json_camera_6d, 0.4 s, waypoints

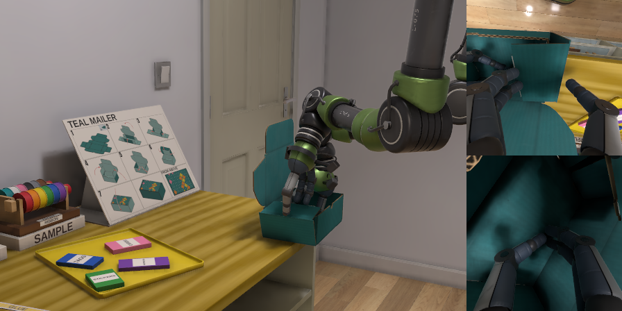R 170 166 1508, -49 87 -11, -80 -49 -35, 0, tips 0 -5 143, 12 10 146, -12 9 146. L 145 112 1377, -13 93 33, -50 23 -84, 71, tips 0 44 145, 12 -47 146, -12 -42 146. Base. Camera 478, 1 -98 -20
{"right": {"position": [0.170, 0.166, 1.508], "rotation": [0.354, 0.085, -0.931, -0.798, -0.492, -0.348], "gripper": 0.000, "thumb": [0.000, -0.005, 0.143], "index": [0.012, 0.010, 0.146], "middle": [-0.012, 0.009, 0.146]}, "left": {"position": [0.145, 0.112, 1.377], "rotation": [0.858, 0.277, -0.432, -0.495, 0.229, -0.838], "gripper": 0.071, "thumb": [0.000, 0.044, 0.145], "index": [0.012, -0.047, 0.146], "middle": [-0.012, -0.042, 0.146]}, "base": [0.000, 0.000, 0.000]}

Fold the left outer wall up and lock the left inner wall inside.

{"right": {"position": [0.169, 0.174, 1.508], "rotation": [0.355, 0.080, -0.932, -0.800, -0.490, -0.347], "gripper": 0.023, "thumb": [0.000, -0.030, 0.151], "index": [0.012, 0.010, 0.146], "middle": [-0.012, 0.010, 0.146]}, "left": {"position": [0.142, 0.114, 1.374], "rotation": [0.857, 0.279, -0.434, -0.496, 0.213, -0.842], "gripper": 0.081, "thumb": [0.000, 0.047, 0.145], "index": [0.012, -0.053, 0.146], "middle": [-0.012, -0.047, 0.146]}, "base": [0.000, 0.000, 0.000]}
